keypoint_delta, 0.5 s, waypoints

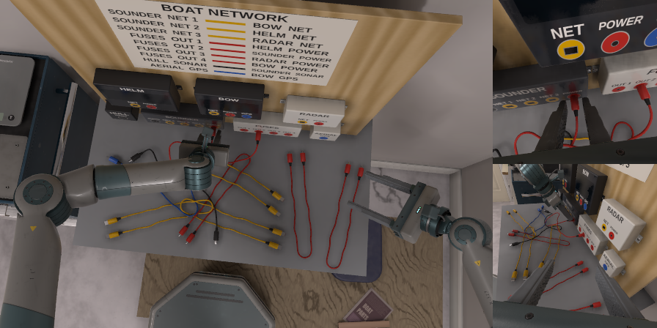R 293 1008 148, -68 59 44, 55 0 84, 78. L -98 1165 341, 7 79 61, 99 0 -12, 29. Base. Camera 1271, 0 98 21, 100 0 0

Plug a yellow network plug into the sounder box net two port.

R500500499 L526479436551520427542519484 B500500500
